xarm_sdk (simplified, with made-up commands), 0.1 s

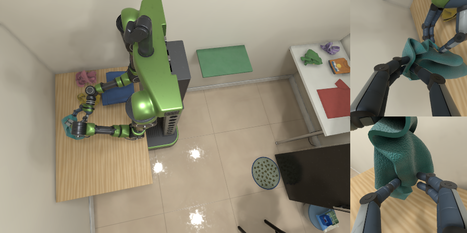R 582 38 177, 78 57 -25, 59 -81 -1, 34, tips 0 -26 146, 12 24 147, -12 24 146. L 582 87 291, 67 -55 -50, -38 32 -87, 0, tips 0 7 146, 12 -5 147, -12 -8 148. Base. Camera 57 497 1524, -13 -27 -95, -98 17 9
right.set_servo_cartesian([581.8, 37.6, 177.2, -178.7, -75.6, 34.8])
right.set_gripper_position(226)
right.move_thumb(0.0, -26.2, 145.6)
right.move_index(11.5, 24.4, 146.6)
right.move_middle(-11.5, 24.5, 146.4)
left.set_servo_cartesian([582.2, 87.2, 290.8, -120.0, 0.1, -129.6])
left.set_gripper_position(0)
left.move_thumb(0.0, 7.0, 145.9)
left.move_index(11.5, -5.3, 147.2)
left.move_middle(-11.5, -7.6, 147.9)
base.move(0.0, 0.0, 0.0)

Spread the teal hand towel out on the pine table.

right.set_servo_cartesian([590.1, 40.4, 176.4, -178.6, -75.5, 36.7])
right.set_gripper_position(228)
right.move_thumb(0.0, -25.7, 145.5)
right.move_index(11.5, 24.7, 146.6)
right.move_middle(-11.5, 24.8, 146.5)
left.set_servo_cartesian([582.2, 87.2, 290.9, -120.0, 0.1, -129.6])
left.move_thumb(0.0, -26.3, 123.6)
left.move_index(11.5, 20.2, 131.8)
left.move_middle(-11.5, 21.0, 131.2)
base.move(0.2, 0.0, 0.0)
